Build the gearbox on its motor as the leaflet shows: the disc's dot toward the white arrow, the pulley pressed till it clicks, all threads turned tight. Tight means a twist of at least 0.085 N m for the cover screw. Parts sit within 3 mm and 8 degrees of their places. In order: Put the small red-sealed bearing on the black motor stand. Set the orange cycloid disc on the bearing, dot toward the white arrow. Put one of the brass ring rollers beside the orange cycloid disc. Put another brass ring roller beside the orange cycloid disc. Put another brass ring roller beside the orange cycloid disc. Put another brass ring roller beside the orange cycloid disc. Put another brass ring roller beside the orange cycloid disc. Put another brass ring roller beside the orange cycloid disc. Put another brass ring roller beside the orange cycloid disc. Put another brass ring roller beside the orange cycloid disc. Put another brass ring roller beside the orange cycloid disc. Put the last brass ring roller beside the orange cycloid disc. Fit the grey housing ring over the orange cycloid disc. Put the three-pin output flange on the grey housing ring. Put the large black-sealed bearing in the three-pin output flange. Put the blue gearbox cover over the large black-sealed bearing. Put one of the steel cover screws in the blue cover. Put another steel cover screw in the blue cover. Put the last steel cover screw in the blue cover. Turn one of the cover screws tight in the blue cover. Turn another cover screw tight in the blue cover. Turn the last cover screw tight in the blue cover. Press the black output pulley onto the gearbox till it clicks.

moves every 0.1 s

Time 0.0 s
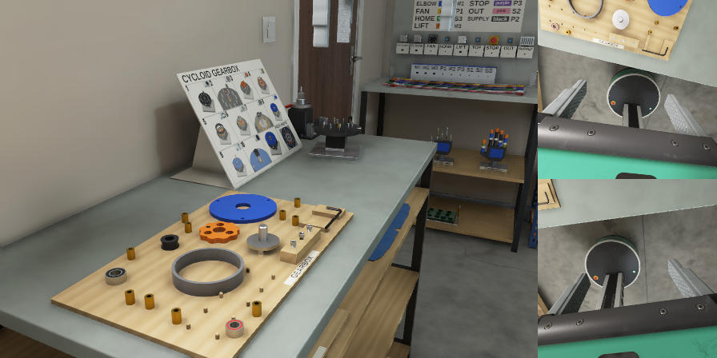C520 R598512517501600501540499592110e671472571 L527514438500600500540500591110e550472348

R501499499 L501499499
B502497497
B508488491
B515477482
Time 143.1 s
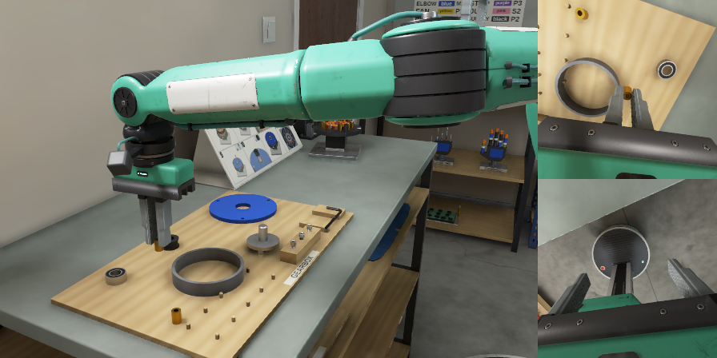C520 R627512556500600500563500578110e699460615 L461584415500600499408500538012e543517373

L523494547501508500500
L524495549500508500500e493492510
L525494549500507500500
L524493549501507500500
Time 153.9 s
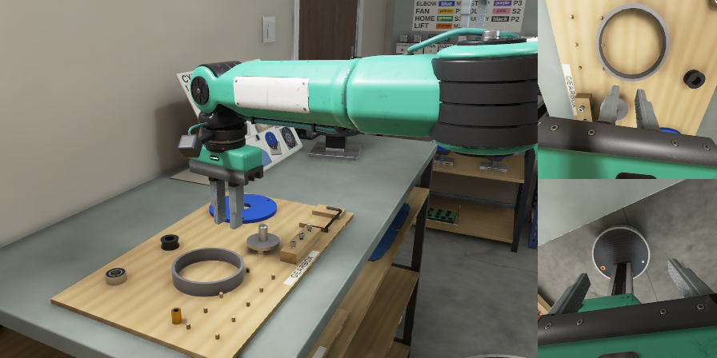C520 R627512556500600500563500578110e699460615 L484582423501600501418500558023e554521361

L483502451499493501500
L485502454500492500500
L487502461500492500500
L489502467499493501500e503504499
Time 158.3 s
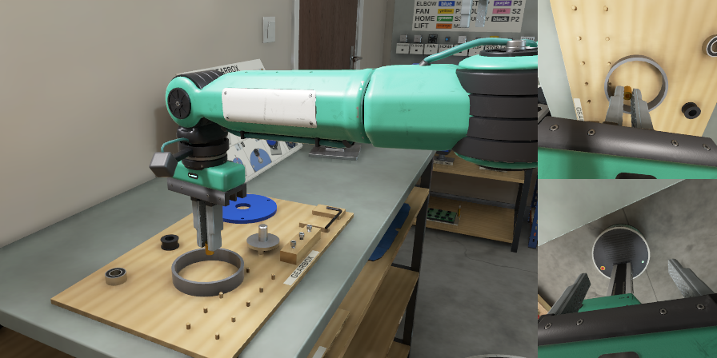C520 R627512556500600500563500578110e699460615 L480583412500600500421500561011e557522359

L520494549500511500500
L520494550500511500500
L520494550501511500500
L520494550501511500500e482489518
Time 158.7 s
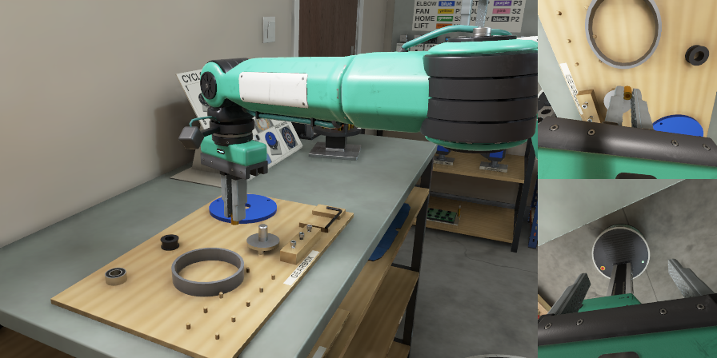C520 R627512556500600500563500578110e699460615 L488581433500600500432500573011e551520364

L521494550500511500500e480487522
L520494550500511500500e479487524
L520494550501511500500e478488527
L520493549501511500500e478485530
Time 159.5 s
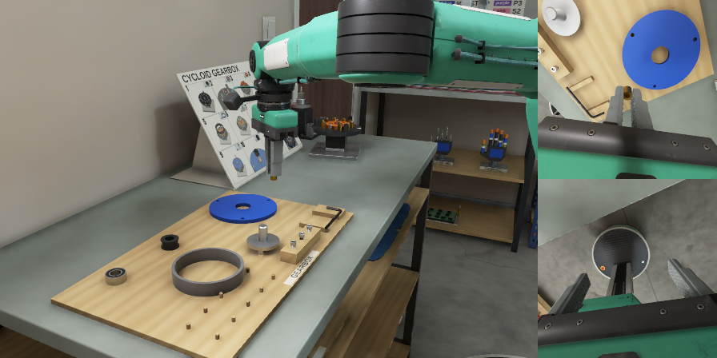C520 R627512556500600500563500578110e699460615 L505577477500600500460500592011e533509389

L520494549500511500500e481487544
L520494550500511500500e483486545
L520494550501511500500e485490547
L520494550501511500500e487493548
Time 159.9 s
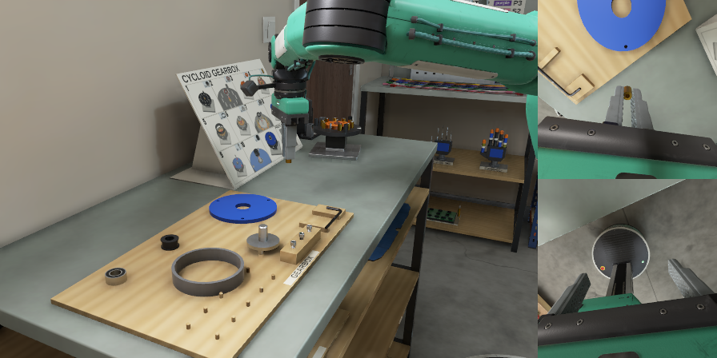C520 R627512556500600500563500578110e699460615 L514575499500600500476500597011e526503408

L520494549500510500500e490491548
L520494549500510500500
L520494550501511500500
L520495549501511500500
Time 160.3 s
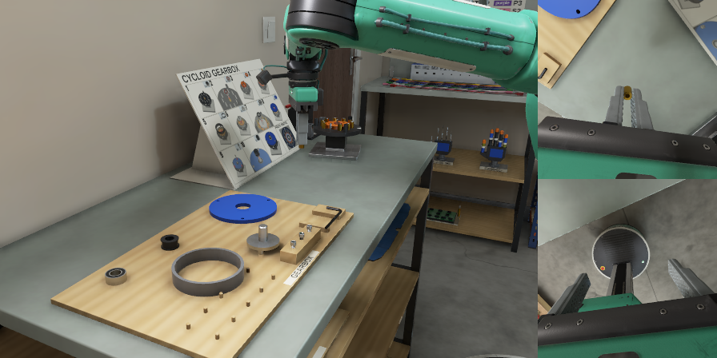C520 R627512556500600500563500578110e699460615 L522573520500600500492500600011e522500429

L519494549501511500500e500495552
L519494549500511500500
L520494549501511501500
L520495549501511501500
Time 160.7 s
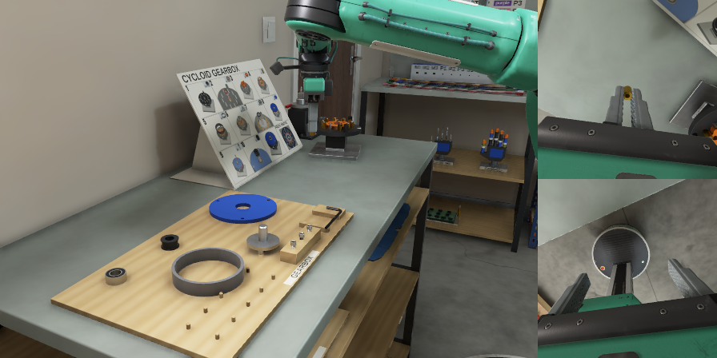C520 R627512556500600500563500578110e699460615 L530571542500600500508500600011e523499450

L520494549501511500500
L520495549500511500500
L519495547500512500500e515502547
L514495536501513500500e513502537
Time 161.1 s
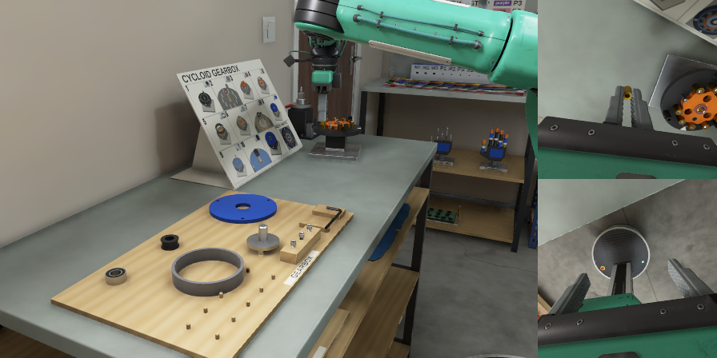C520 R627512557500600500563500578110e699460615 L539570563500600499525501597011e528500472

L510497525501514500500e510502525
L508498519501511501500e509503521
L508498520501506501500
L510498524500503500500
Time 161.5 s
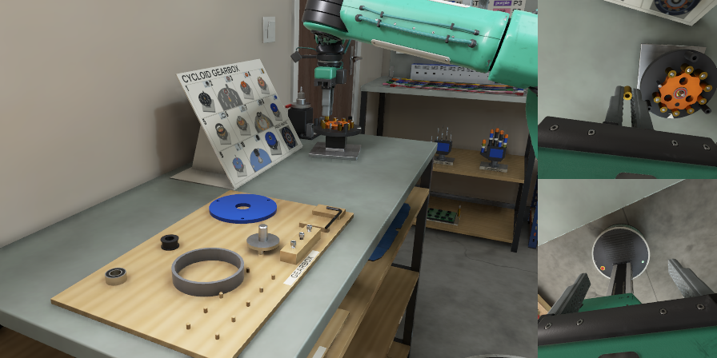C520 R627512556500600500563500578110e699460615 L542569574500600500540500592011e533500482

L511499526
L511503525
L508507520
L505508511
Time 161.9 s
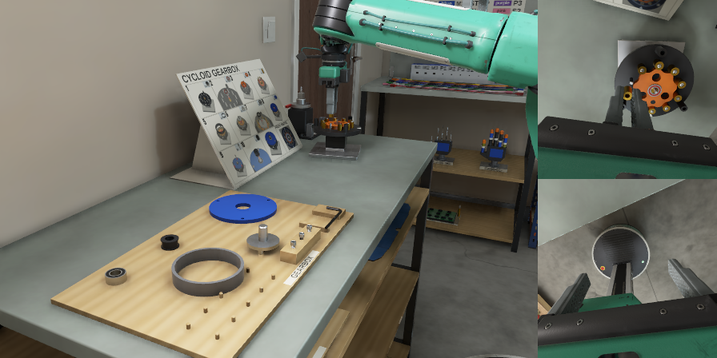C520 R627512557500600500563500578110e699460615 L547570585500600499541501591011e538503493

L502506502
L500503498
hold
hold
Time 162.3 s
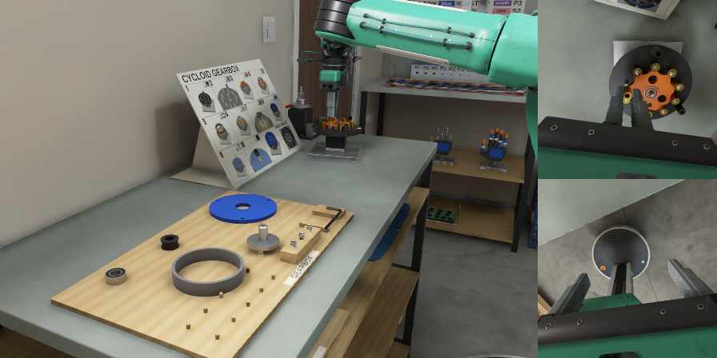C520 R627512557500600500563500578110e699460615 L547573586500600500541500591011e539504494

hold
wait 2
L499499497
hold
hold
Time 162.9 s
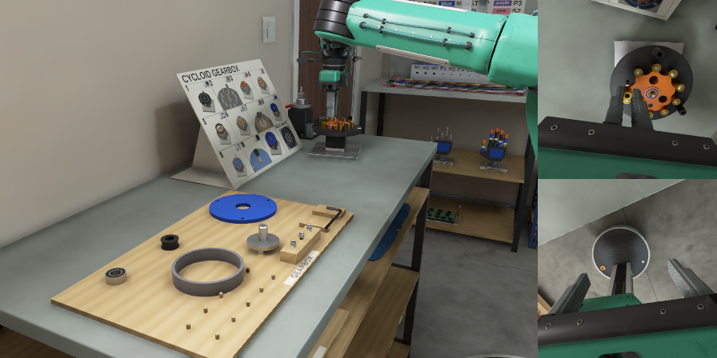C520 R627512557500600500563500578110e699460615 L547573586500600500541500591011e538504493

hold
L501500498
L500502499
L500504499
L500505499
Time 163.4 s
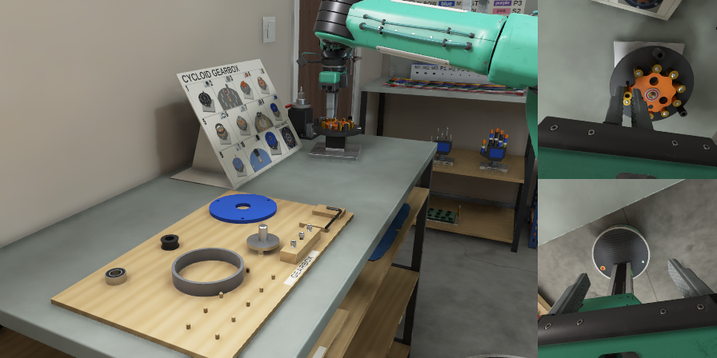C520 R627512557500600500563500578110e699460615 L547574586500600500541500591011e538505493

L500505498
L500505498
L500505498
L500505498
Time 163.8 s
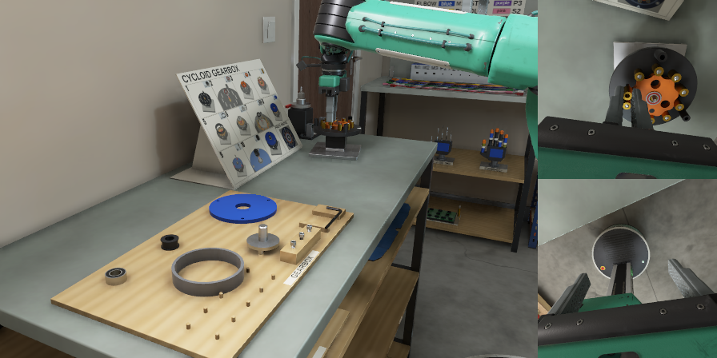C520 R627512557500600500563500578110e699460615 L547576586500600500541500591011e538507494

L500504498
L501504498
L501504499
L501505499
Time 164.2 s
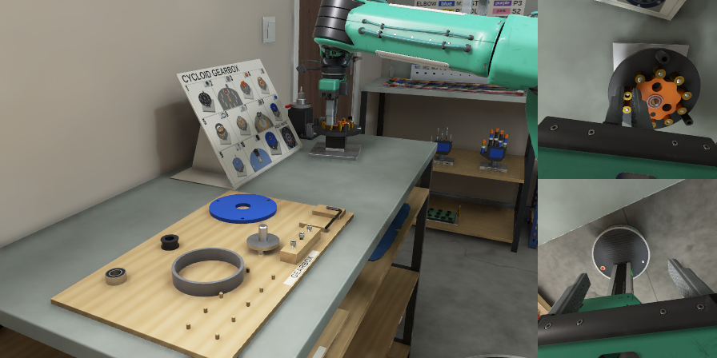C520 R627512557500600500563500578110e699460615 L547579586500600500541500591011e538508494

L501504499
hold
hold
L500500498500500500510
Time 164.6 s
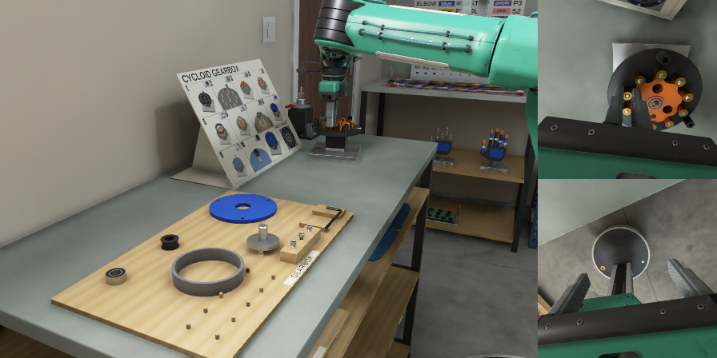C520 R627512557500600500563500578110e699460615 L547580586500600500541500591011e538508494

L500500498500500500507
hold
hold
L501496499
L501487499
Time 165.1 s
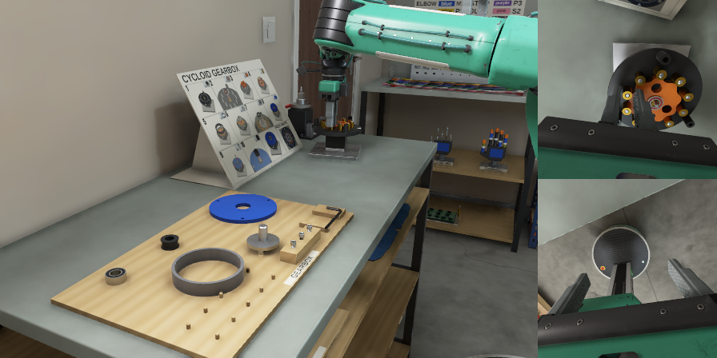C520 R627512557500600500563500578110e699460615 L547579586500600500541500591018e538508494

L499480496
L496481488
L491487478500498500540
L485492464500494500540e483491468
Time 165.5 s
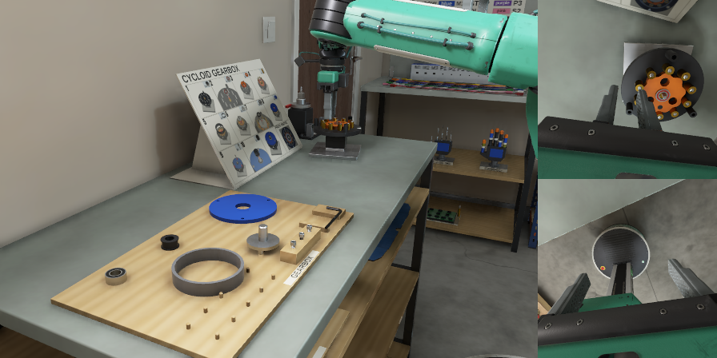C520 R627512557500600500563500578110e699460615 L544572579500600500539500592037e536504489

L481496454500492500540e480490459
L480499450500493500540
L480501450500495500540
L480501450500496499540
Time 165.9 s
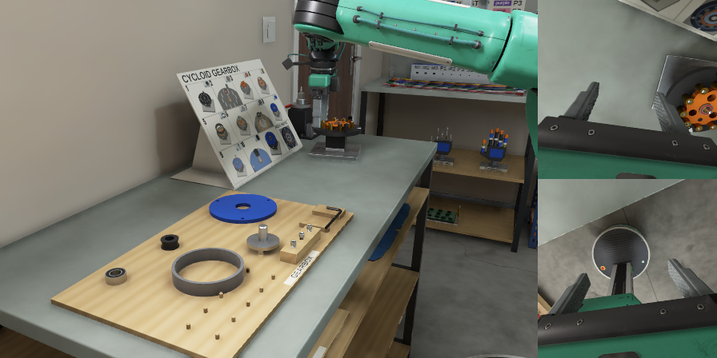C520 R627512556500600500563500578110e699460615 L535572558499600501530500595088e527501469

L480502451500494499533
L480503453500490500500e491498458
L481503453499488500500
L482503452499489500500
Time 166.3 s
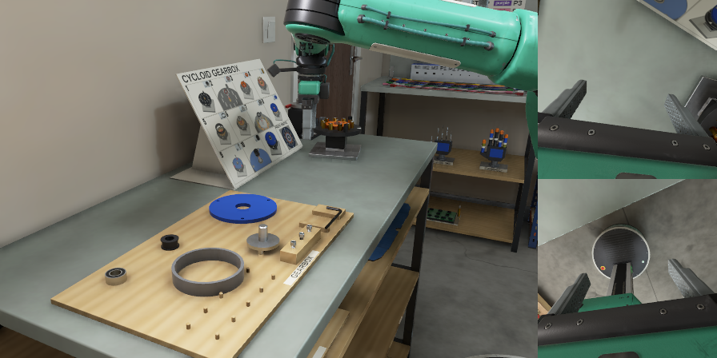C520 R627512556500600500563500578110e699460615 L526574538500600500516500599110e522500448

L481504451499491500500
L480504451500492500500
L480503451500492500500
L480503451500492499500e504504455
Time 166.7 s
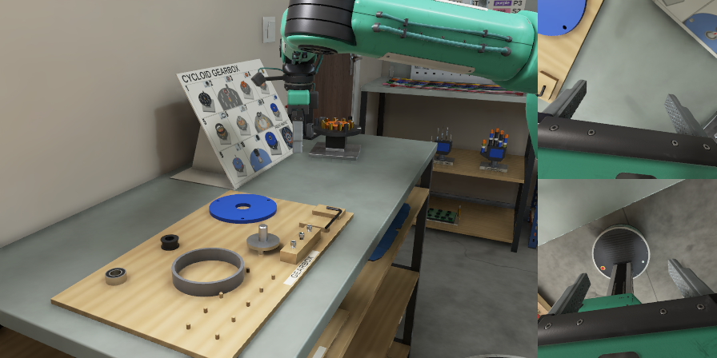C520 R627512556500600500563500578110e699460615 L517576517500600501503499600110e522503427

L480503450500492500500e506505457
L480503450499492500500e508506457
L481504450499493500500e510507458
L481504452500493500500e511509461
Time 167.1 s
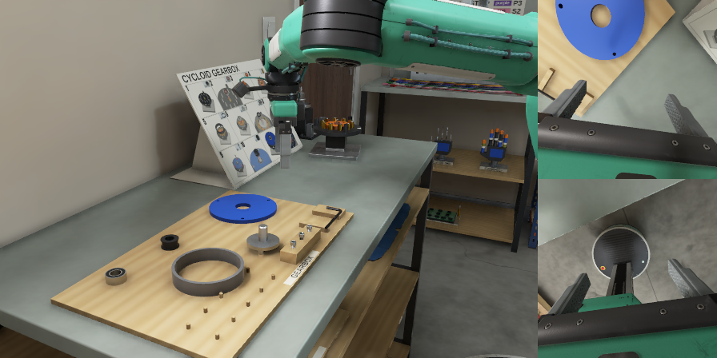C520 R627512556500600500563500578110e699460615 L508577495500600501492499600110e526505407

L480503452500492500500e513510461
L480503451499492500500e514510464
L481503451499492500500e515509467
L481504451500492500500e517510466
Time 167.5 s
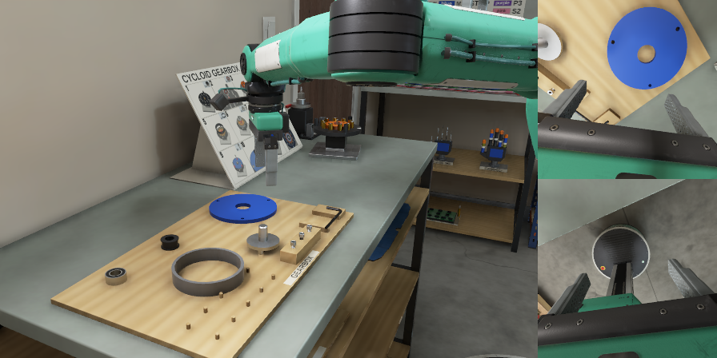C520 R627512556500600500563500578110e699460615 L499579474500600500480500598110e532509390

L480503451500492500500e517511469
L480503452499492500500e516509474
L481503451499492500500e517508475
L481503452500493501500
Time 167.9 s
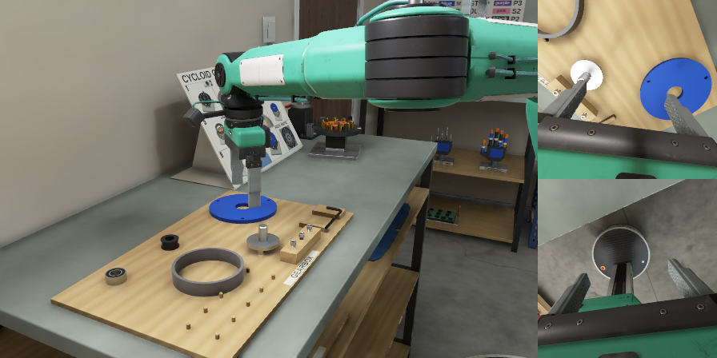C520 R627512556500600500563500578110e699460615 L490581453501600501469500595110e540514377

L481503451500492501500
L480503451499492500500
L482503454499492500500
L484503460499490500500
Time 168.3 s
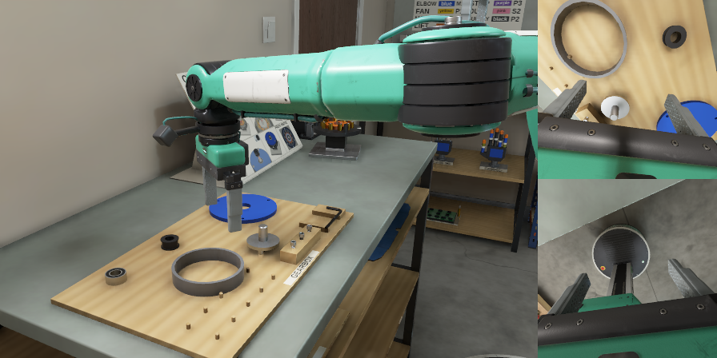C520 R627512556500600500563500578110e699460615 L481583432500600500457500590110e547518368

L486502465500489501500
L489502471500492501500
L491503474499495500500
L490505474
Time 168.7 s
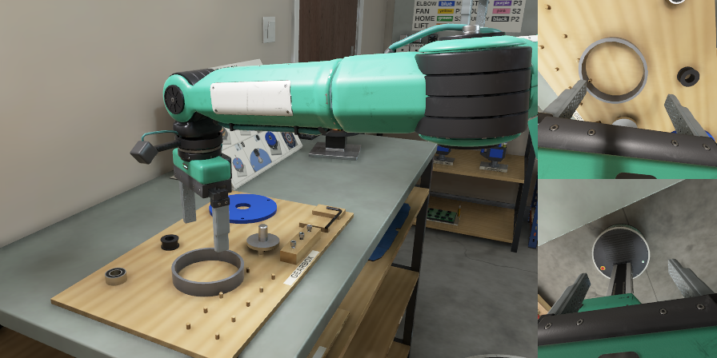C520 R627512556500600500563500578110e699460615 L476585420501600500448500585110e550520365

L490509475
L492513477500500501500
L495514483
L498512491
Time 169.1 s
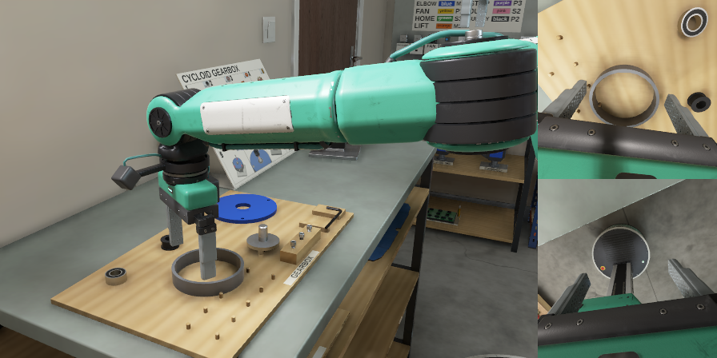C520 R627512556500600500563500578110e699460615 L472591411500600500447500585110e552521364

L500507498
L501502501
hold
hold
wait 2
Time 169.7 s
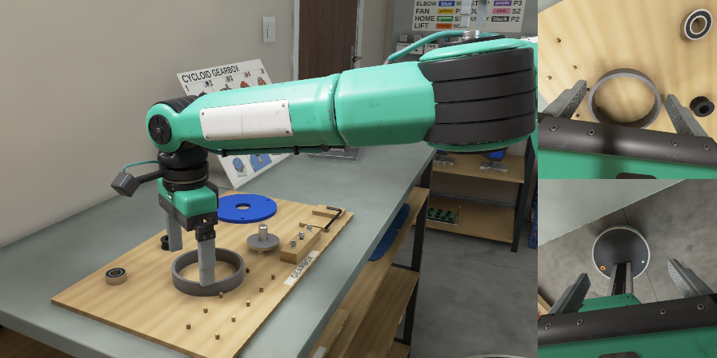C520 R627512556500600500563500578110e699460615 L472593411500600500448500585110e551521364

hold
L502498502
hold
hold
hold
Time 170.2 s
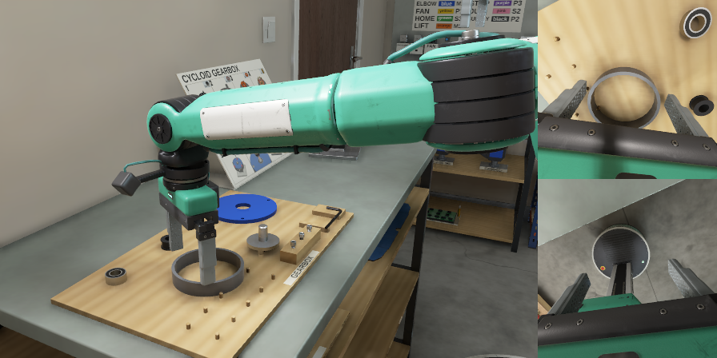C520 R627512556500600500563500578110e699460615 L472592411500600500448500585110e551521364

L502501500
L502505500
L501510500
L501513500
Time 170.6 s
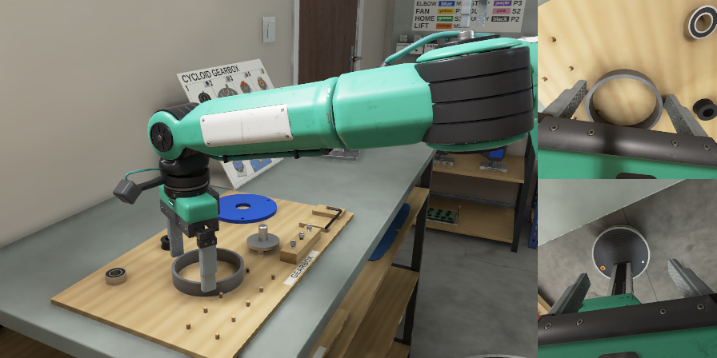C520 R627512556500600500563500578110e699460615 L472596411500600500448500585110e551521365

L501510500
L501506500
hold
hold
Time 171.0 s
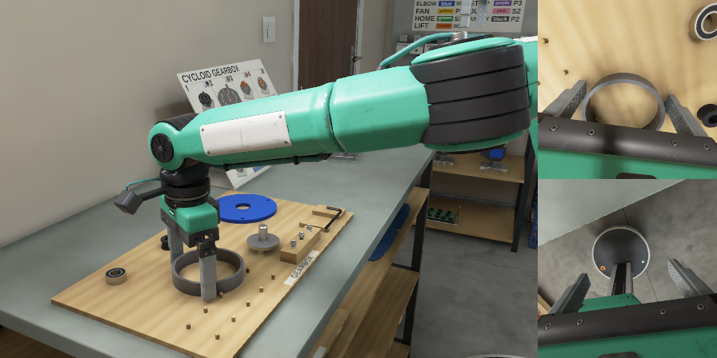C520 R627512556500600500563500578110e699460615 L472599411500600500448500585110e550521365

L501498500500500500460
L501499500500500500460
L502499500500500500460
L502499500500500500490
L501499500500500500490
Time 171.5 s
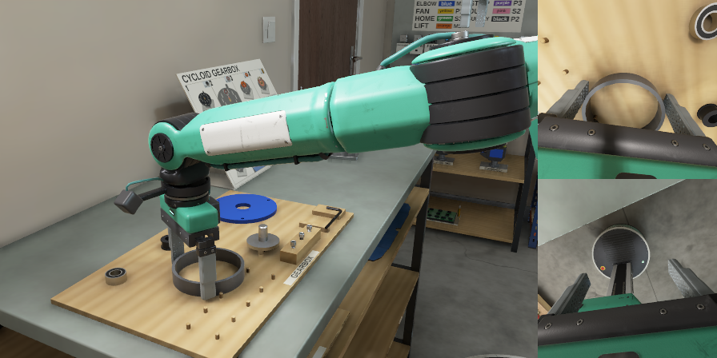C520 R627512556500600500563500578110e699460615 L472599411500600500448500585104e550521365

L501499500500500500490
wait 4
L501489500
L502480500
L502475502
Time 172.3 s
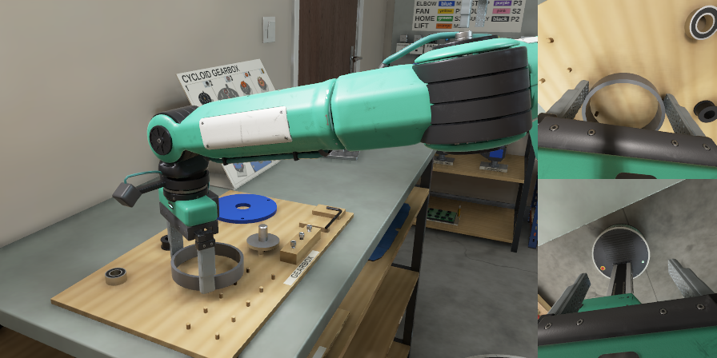C520 R627512556500600500563500578110e699460615 L472595411500600500448500585104e551521364

L504474506
L509474521
L515476535500501500500
L518483544
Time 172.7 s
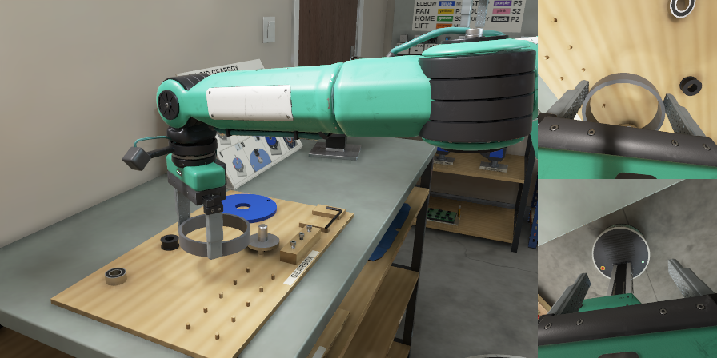C520 R627512556500600500563500578110e699460615 L475585419500600500448500585104e551520365

Re497500500 L520489547500501500500e488491512
L521492549500502500500e486489515
L521492550500504500500
L522495550
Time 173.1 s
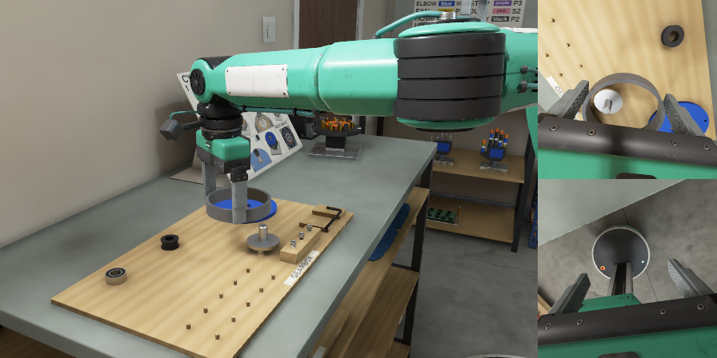C520 R627512556500600500563500578110e699460615 L484581440500600499451500587104e545516371

L521494549501502500500
L521494549501503500500
L522494549e481487528
L522494550500502500500
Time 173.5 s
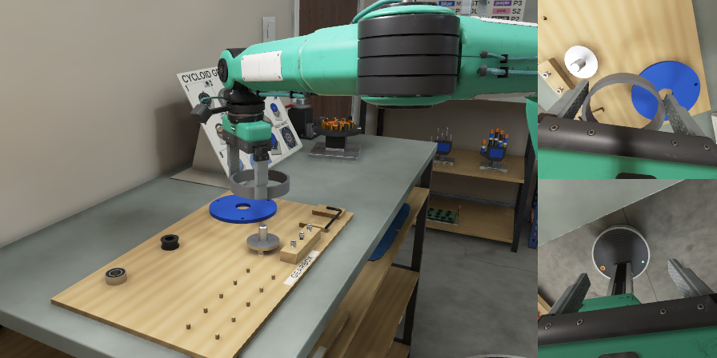C520 R627512556500600500563500578110e699460615 L493579462500600500454500589104e538512381

L521493549500502500500
L521494548501503500500
L521494549
L521494549500502500500e483488541
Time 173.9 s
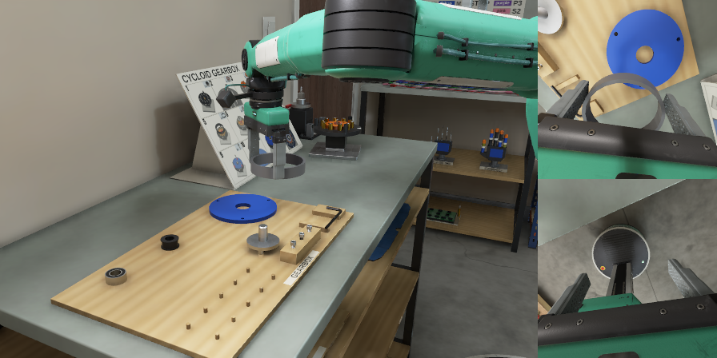C520 R627512556500600500563500578110e699460615 L501577483500600500457500590104e530508395

L521494549500502500500e485486542
L520494549501502500500
L521494549501502500500
L521495548500503500500
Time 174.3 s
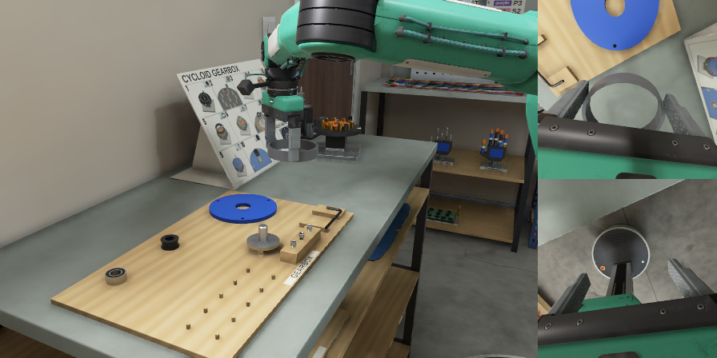C520 R627512556500600500563500578110e699460615 L510575504500600500459500591104e524503413

L521494548500503500500e493492547
L521494549e495493549
L521494549501502500500e497496548
L521494550501503500500e500495550
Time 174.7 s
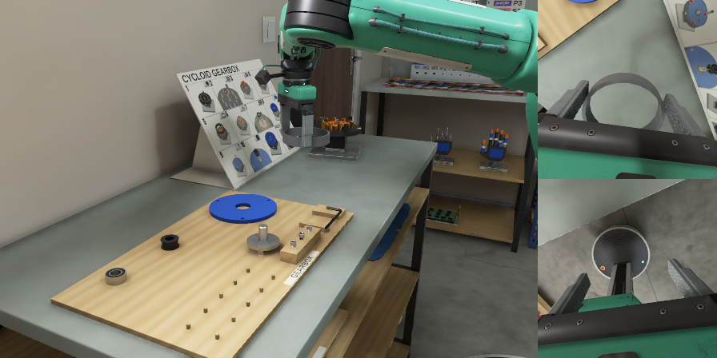C520 R627512556500600500563500578110e699460615 L519573526500600500463500593104e522500434

L520495548
L520494548500503501500
L521495548500504501500
L521495548501503500500
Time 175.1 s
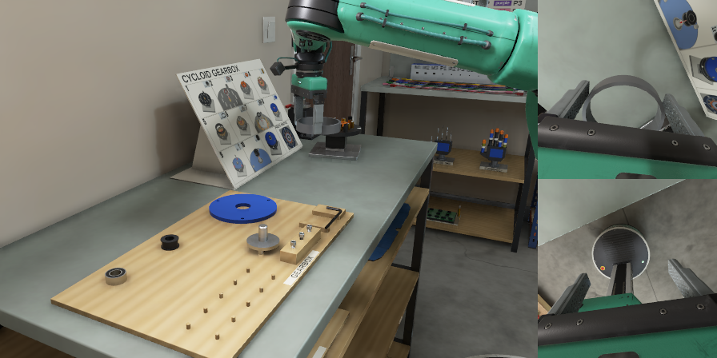C520 R627512556500600500563500578110e699460615 L528572547500600499467501594103e524499456

L521495548501502500490
L520496548501502500490e515502550
L520496549501502500490e519500550
L520496548e521504549
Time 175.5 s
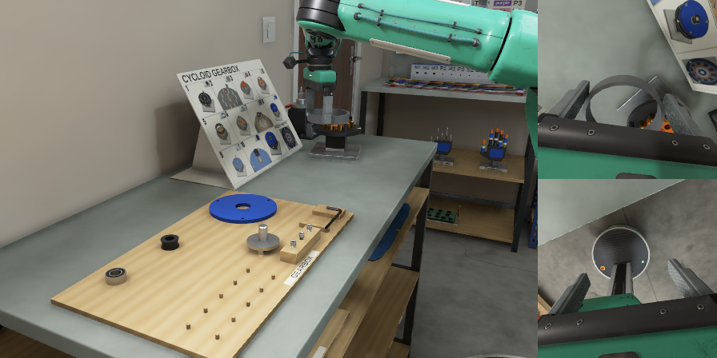C520 R627512556500600500563500578110e699460615 L536570569501600500470500595103e530500476

L520497547501502501500
L518499541
L515501534500502501500
L512505527
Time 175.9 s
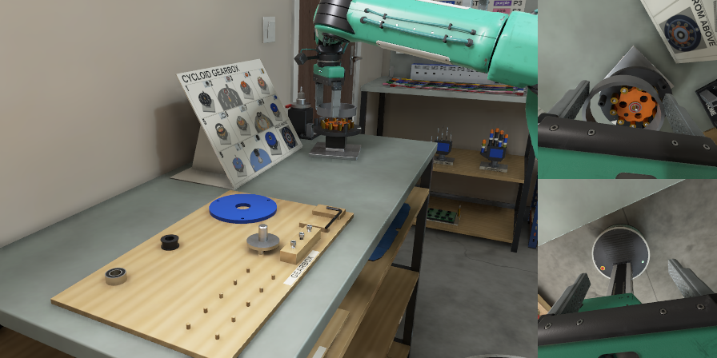C520 R627512557500600500563500578110e699460615 L544570587500600499472500596103e540503494

L509509520501501500500
L505509510
L501506502
hold
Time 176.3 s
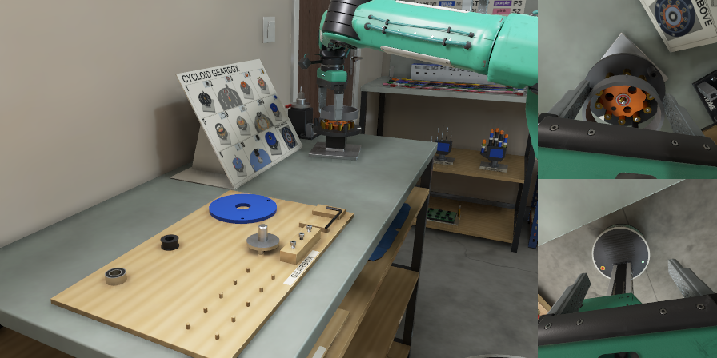C520 R627512557500600500563500578110e699460615 L547574593500600500473500596103e543506500

L500500498
hold
hold
hold
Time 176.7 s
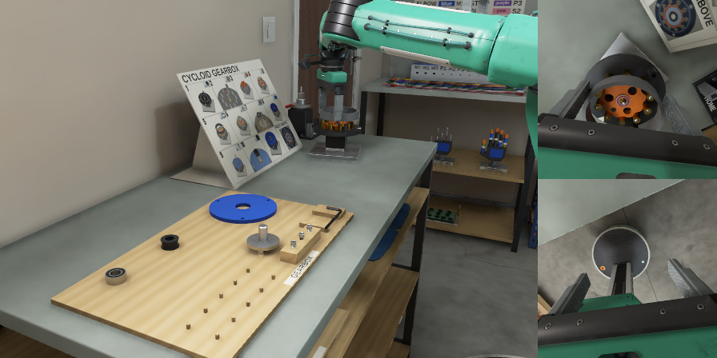C520 R627512557500600500563500578110e699460615 L547574593500600500473500596103e543506500

L500499498
L499499497
L499499496
hold
L500499498
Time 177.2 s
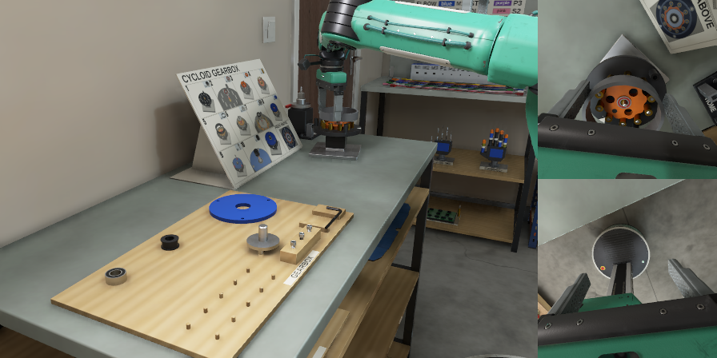C520 R627512557500600500563500578110e699460615 L546574593500600500473500596103e543506500

hold
hold
L499500499
L498501499
L498503498
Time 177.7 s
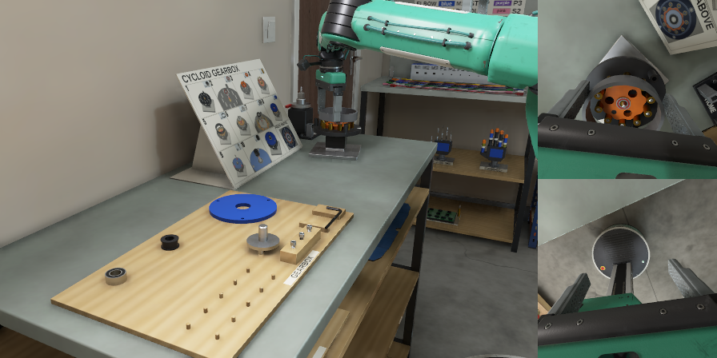C520 R627512557500600500563500578110e699460615 L546575593500600500473500596103e543506500

L499504498
L500504499
L500503499
L501504498
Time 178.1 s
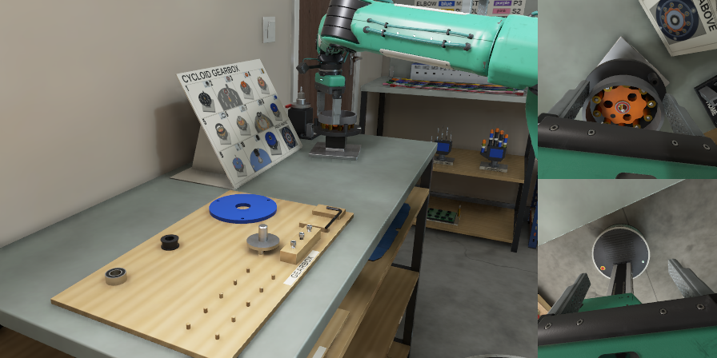C520 R627512557500600500563500578110e699460615 L545577593500600500473500596103e543508500

L501504498
L500504499
L500504499
L501504498
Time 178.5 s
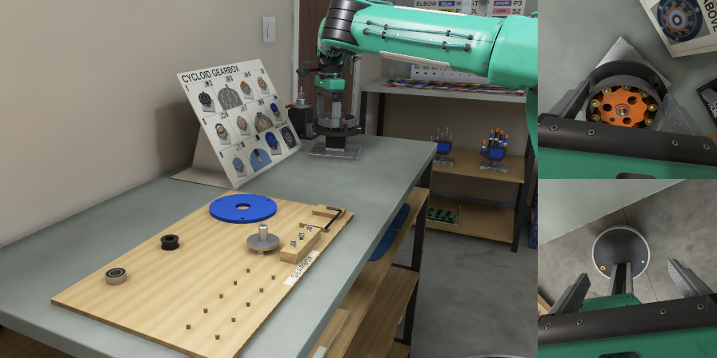C520 R627512557500600500563500578110e699460615 L545579593500600500473500596103e543509500

L501504498
L500504498
L500504499
hold
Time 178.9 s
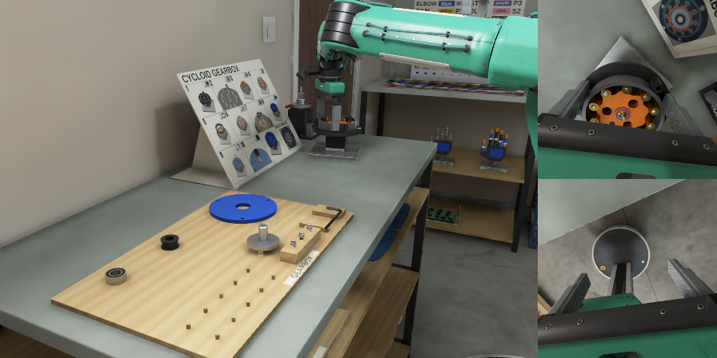C520 R627512557500600500563500578110e699460615 L545581593500600500473500596103e543510500

hold
hold
L500501498500500500510
hold
L500500499
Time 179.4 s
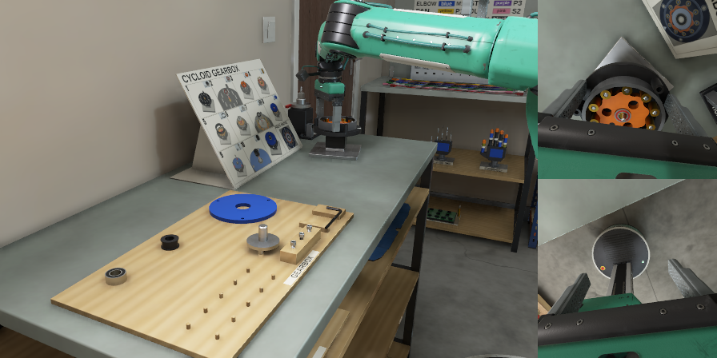C520 R627512557500600500563500578110e699460615 L545582593500600500473500596110e543510500

hold
L501493498
L501482498
L499475495
